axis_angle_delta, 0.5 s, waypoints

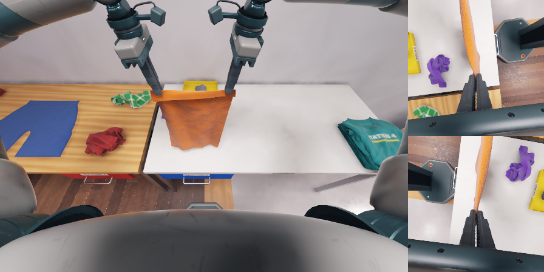R 512 -85 1251, 0 11 -99, 100 0 0, 4. L 510 159 1248, 0 -11 -99, -100 -1 0, 4. Base. Head 0 57. Camera 126 0 1558, 54 0 -84, 0 -100 0

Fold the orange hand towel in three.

right position: 0.0 0.0 5.3; rotation: 0.10 -0.53 -0.84 0.1; gripper: 0.0
left position: 0.0 0.0 5.3; rotation: 0.00 0.02 1.00 0.2; gripper: 0.0
base: 0.0 0.0 0.0
head: -0.1 0.0
